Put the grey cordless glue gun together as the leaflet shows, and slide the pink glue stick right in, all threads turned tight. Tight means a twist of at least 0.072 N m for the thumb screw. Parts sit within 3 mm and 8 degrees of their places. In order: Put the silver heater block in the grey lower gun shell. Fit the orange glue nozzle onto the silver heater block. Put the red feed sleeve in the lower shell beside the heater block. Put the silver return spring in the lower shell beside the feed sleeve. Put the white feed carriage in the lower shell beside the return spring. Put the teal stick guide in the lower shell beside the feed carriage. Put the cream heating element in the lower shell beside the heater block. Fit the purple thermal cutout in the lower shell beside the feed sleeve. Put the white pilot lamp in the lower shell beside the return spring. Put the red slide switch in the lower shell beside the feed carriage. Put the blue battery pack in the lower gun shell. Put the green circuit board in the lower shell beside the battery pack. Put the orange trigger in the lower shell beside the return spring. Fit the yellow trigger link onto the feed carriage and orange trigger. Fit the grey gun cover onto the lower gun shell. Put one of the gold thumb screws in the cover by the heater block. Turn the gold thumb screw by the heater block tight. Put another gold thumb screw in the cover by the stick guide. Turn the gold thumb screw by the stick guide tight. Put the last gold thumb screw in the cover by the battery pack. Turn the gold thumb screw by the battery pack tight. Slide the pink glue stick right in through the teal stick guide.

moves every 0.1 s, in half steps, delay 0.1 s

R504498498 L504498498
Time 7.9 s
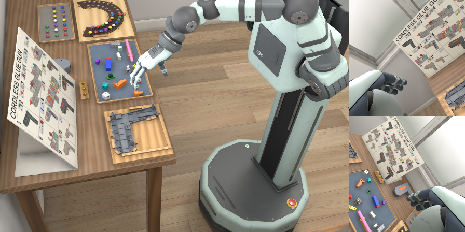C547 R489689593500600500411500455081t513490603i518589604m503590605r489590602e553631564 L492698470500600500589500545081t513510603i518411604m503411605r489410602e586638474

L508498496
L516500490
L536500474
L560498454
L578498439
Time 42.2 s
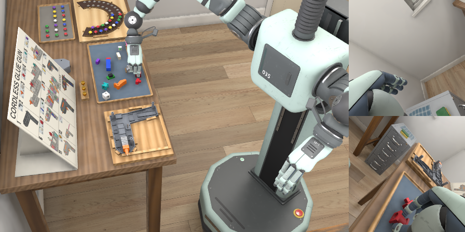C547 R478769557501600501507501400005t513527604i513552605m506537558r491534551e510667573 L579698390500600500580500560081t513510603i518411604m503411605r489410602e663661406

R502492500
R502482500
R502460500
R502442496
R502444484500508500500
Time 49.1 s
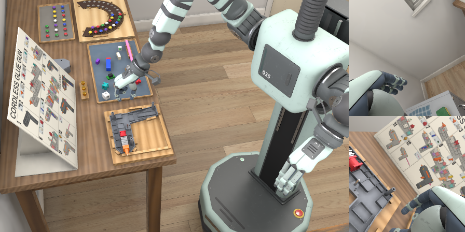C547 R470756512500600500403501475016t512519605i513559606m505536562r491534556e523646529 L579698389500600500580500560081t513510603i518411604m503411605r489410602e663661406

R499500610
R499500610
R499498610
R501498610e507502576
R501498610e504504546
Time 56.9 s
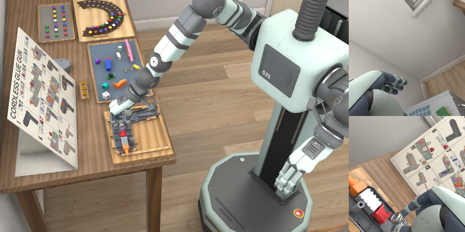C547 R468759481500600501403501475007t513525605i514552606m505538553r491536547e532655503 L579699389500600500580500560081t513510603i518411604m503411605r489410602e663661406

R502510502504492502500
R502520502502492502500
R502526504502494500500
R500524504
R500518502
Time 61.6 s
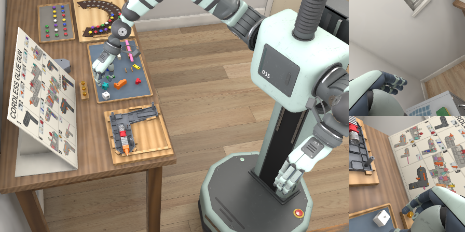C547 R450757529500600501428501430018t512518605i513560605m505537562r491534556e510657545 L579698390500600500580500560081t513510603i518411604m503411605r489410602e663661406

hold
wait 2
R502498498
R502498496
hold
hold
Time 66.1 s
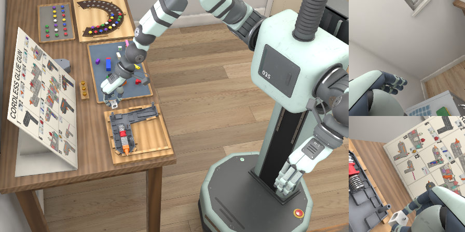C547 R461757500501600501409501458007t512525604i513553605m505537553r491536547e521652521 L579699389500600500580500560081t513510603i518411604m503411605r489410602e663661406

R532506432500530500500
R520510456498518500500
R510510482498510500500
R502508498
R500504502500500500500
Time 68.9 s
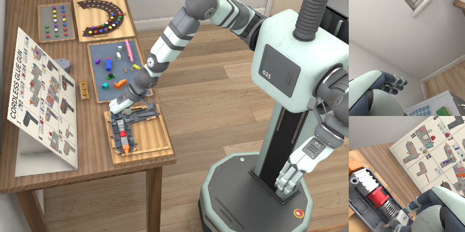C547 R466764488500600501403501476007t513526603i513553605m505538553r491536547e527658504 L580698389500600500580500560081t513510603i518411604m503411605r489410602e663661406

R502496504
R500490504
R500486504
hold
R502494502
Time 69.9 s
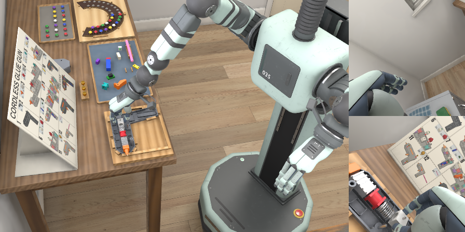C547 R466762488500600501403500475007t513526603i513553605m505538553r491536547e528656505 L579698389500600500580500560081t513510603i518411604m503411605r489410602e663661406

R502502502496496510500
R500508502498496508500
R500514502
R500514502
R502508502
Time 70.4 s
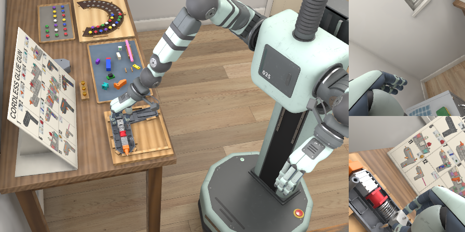C547 R466764488493600499404493472007t513526603i513553605m505538553r491536547e527658504 L580698389500600500580500560081t513510603i518411604m503411605r489410602e663661406

R502508502
hold
hold
hold
R500500504
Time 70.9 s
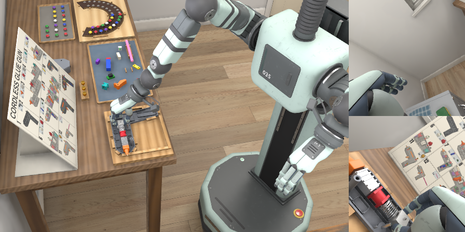C547 R466765487492600498404492472007t513525603i513553605m505538553r491536547e527658504 L580699389500600500580500560081t513510603i518411604m503411605r489410602e663661406

R500496502
R500490502
R500486502
hold
hold
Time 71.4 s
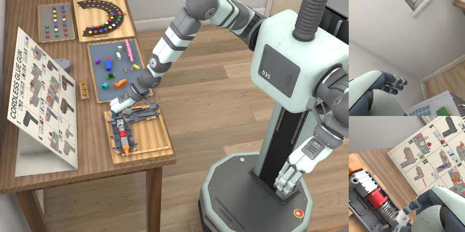C547 R466763487493600498404493472007t513525603i513553605m505538553r491536547e528657504 L579699389500600500580500560081t513510603i518411604m503411605r489410602e663661406

R502498502
hold
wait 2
R500498502502500494500
R500498502504500490500
R500500504504502488500
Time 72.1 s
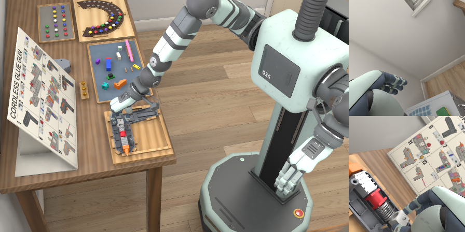C547 R466763487494600499404494472007t513525603i513553605m505538553r491536547e528657505 L580698389500600500580500560081t513510603i518411604m503411605r489410602e663661406

R498502504504502488500
R500508502502500492500
R500512502500500496500t501511498
R502512502
R500508502
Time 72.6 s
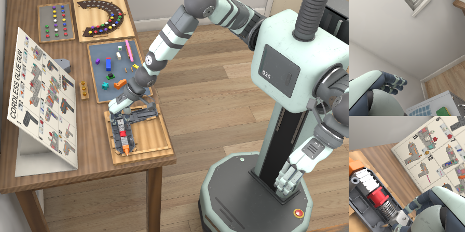C547 R466764488503600502404503473008t513525604i513553605m505538553r491536547e526657506 L579698389500600500580500560081t513510603i518411604m503411605r489410602e663661406

hold
hold
hold
hold
R502500502t500509497i501491497
Rt500503499i500497499
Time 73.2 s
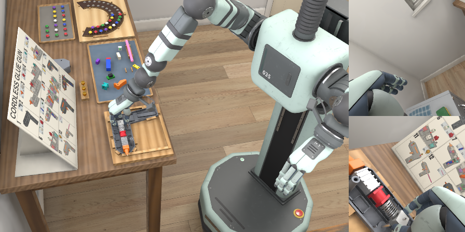C547 R466765487503600502404503473008t513525604i513553605m505538553r491536547e526658506 L580699389500600500580500560081t513510603i518411604m503411605r489410602e663661406

Rt500499500i500501500
hold
Rt500499500
Rt500499500i500501500
Rt500498500i500502500
hold
R500498504m500500501r500500501
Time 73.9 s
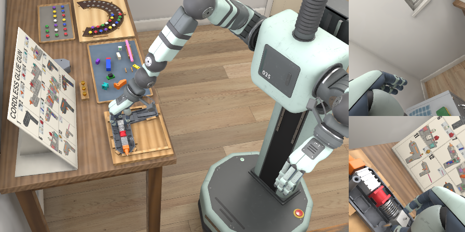C547 R466765487503600502404503473011t513523604i513556605m505538553r491536547e526658505 L579698389500600500580500560081t513510603i518411604m503411605r489410602e663661406

R500490504t500499500m500499504r500499504
R500480504i500501500m500500505r500498505
R498464508500496500500m500500505r500498505
R494456518500492500500t500498500i499502500m500501503r500499504
R484464546500480502500m500500502r500500503
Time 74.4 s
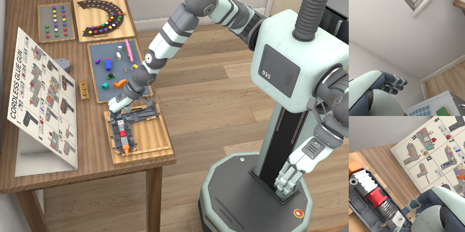C547 R466762488503600502404503472013t513522604i513557605m505538558r491534552e527655507 L579699389500600500580500560081t513510603i518411604m503411605r489410602e663661406

R473482572498466500500i500501500m500500502
R465494594498456500500
R461498602498452500500
R461498604498450502500m500500501
R461496602498450502500
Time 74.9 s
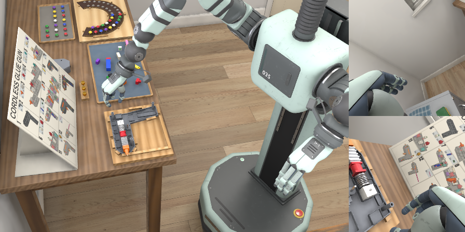C547 R460757506502600501417503445016t512520604i513559605m505538561r491534555e518652526 L579698390500600500580500560081t513510603i518411604m503411605r489410602e663661406

R463498604500450500500
R463500602500450500500m500499501
R465502598500452502500
R469502588498458502500
R480502562498470500500
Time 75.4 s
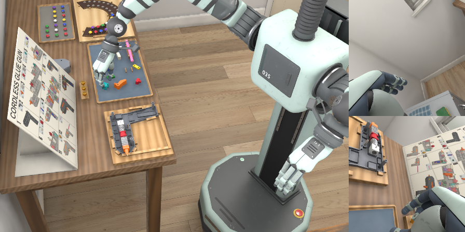C547 R450757532501600501449501414015t512520604i513559605m506537562r491534555e507662551 L579698390500600500580500560081t513510603i518411604m503411605r489410602e663661406

R490500536500484500500
R498498514500494502500
hold
R502498500500500500500
hold
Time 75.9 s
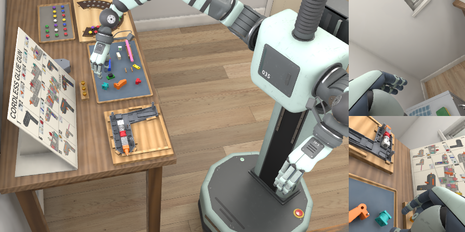C547 R447758541500600500462500407015t512520604i513559605m506537562r491534555e505668559 L579698390500600500580500560081t513510603i518411604m503411605r489410602e663661406

hold
hold
hold
R504498498
R504496496
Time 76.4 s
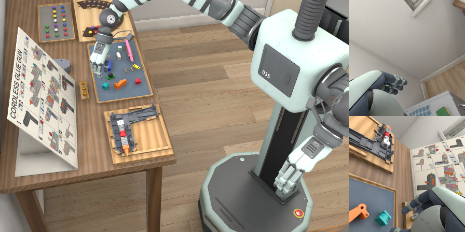C547 R447758541501600500462501407015t512520604i513559605m506537562r491534555e505669559 L579698390500600500580500560081t513510603i518411604m503411605r489410602e663661406

hold
hold
hold
R504504496
R506512492502498500500
R508526488502496500500
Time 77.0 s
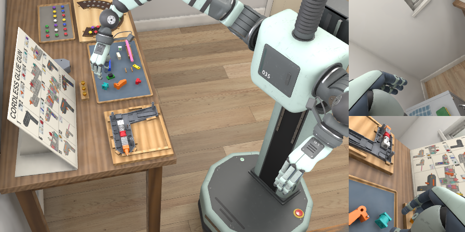C547 R447758540501600501462501407015t512520604i513559605m506537562r491534555e505668559 L579698390500600500580500560081t513510603i518411604m503411605r489410602e663661406

R506538488
R504546494
R502544500
R502532502
R504516500
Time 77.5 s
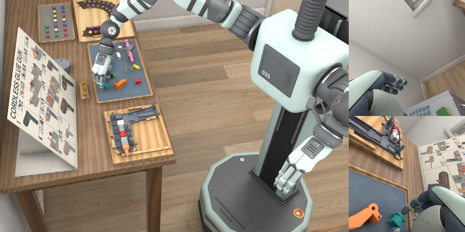C547 R448768538501600501464502407015t512520604i513559605m506537562r491534555e502674557 L579698390500600500580500560081t513510603i518411604m503411605r489410602e663661406

R502506500
R502500500
hold
Rt500501500i500499500
Rt500504500i500496500
Rt500508500i500492500
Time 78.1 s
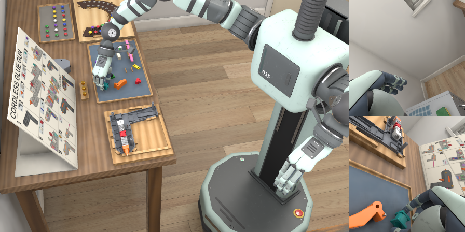C547 R448770538501600501464502407015t512520604i513558605m506537562r491534555e501676557 L579698390500600500580500560081t513510603i518411604m503411605r489410602e663661406

Rt500505500i500494500
Rt500504499i500496499
Rt500499500i500499500
Rt500502500i500497500
Rt500502501
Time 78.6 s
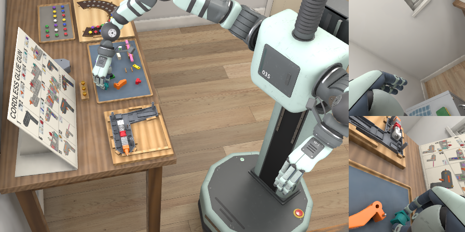C547 R448770538501600501464502407005t513526604i513552605m506537562r491534555e501676557 L579698390500600500580500560081t513510603i518411604m503411605r489410602e663661406

Rt500503500
Rt500501500
Rt500506498i501493498m500500499r500500499
Rt501511496i502488495m500500497r500500497
Rt501512496i502488495
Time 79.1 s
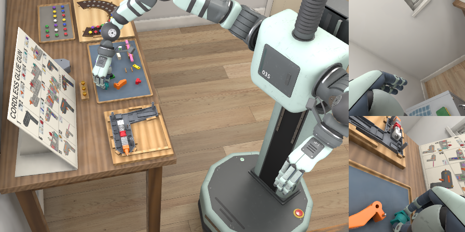C547 R448770538501600501464502407001t513528604i513548605m506537561r491534555e501676557 L579698390500600500580500560081t513510603i518411604m503411605r489410602e663661406

Rt501512496i502488496m500500497
Rm500500497r500500498
Rr500500498
Rm500500497r500500498
R502496500r500501498
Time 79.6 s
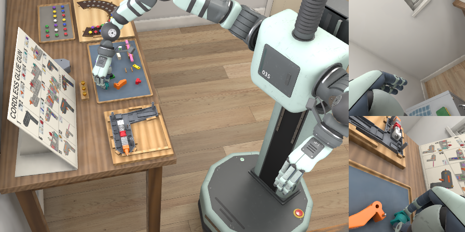C547 R448770538501600501464502407000t513529604i514547605m506537557r491534551e501676557 L579698390500600500580500560081t513510603i518411604m503411605r489410602e663661406

R502490500
R502478500t502512496m500500498r500501498
R504456500
R506442494500496500500
R514446474500488500500m500501499r500501499
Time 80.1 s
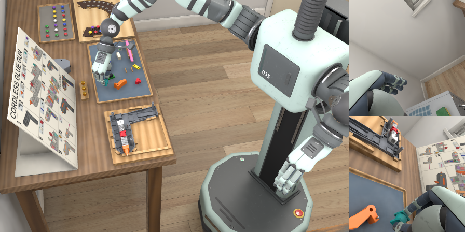C547 R448764538501600501464501407000t513529604i514547605m506537554r491535548e503673557 L579698390500600500580500560081t513510603i518411604m503411605r489410602e663661406

R522464452500478500500
R533484426500468500500
R539494406500458500500
R545500396500454500500
R545502396498454500500
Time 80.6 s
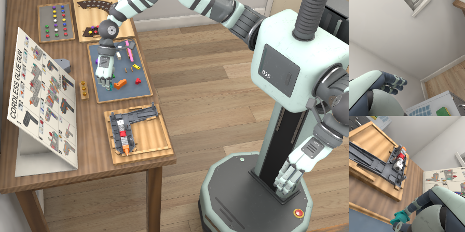C547 R455758521500600502490502400000t513529604i514547605m506538553r491536547e504667549 L579698390500600500580500560081t513510603i518411604m503411605r489410602e663661406

R545512400498456500500
R541522410500460500500
R528524438500472500500
R518518464498484500500
R508508486
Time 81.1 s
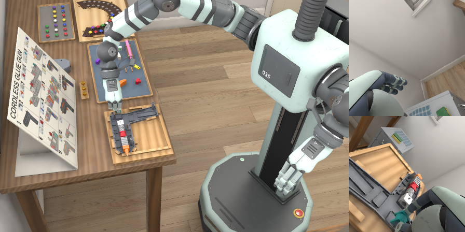C547 R463762499499600501523501403000t513529604i514547605m506538553r491536547e503671534 L579699389500600500580500560081t513510603i518411604m503411605r489410602e663661406

hold
R502498502500500500500
hold
hold
R500500502496502502500
R500502504492502504500
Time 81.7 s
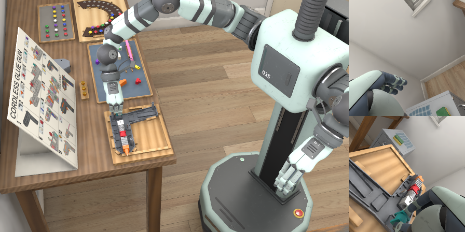C547 R464763498500600501525501403000t513529604i514547605m506538553r491536547e503672533 L579698389500600500580500560081t513510603i518411604m503411605r489410602e663661406

R500510504492504504500
R500518504494502504500
R502518502496502502500
R502510500
hold
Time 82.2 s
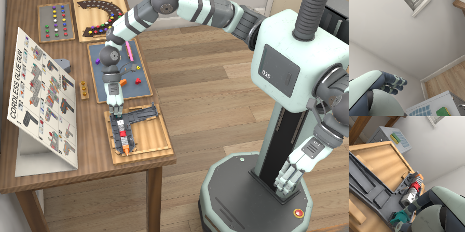C547 R464766498497600495522496403000t513530604i514547605m506538553r491536547e502674535 L579698390500600500580500560081t513510603i518411604m503411605r489410602e663661406

R502504502
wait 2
R502502502
R502500502t501509498i501491497
Rt500503499i500497499
Rt500499500i500501500
hold
Ri500501500
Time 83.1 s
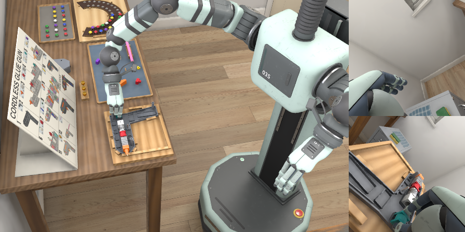C547 R464766498497600495522496403002t513528604i513548605m506538553r491536547e502674535 L579698389500600500580500560081t513510603i518411604m503411605r489410602e663661406

Rt501500499i500502500
Rt500498499i499504500
Rt500493500i499511501m500499502r500499502
Rt500490501i499515501m500498504r500499504
Rt500493501i499516501m500498504r500499504
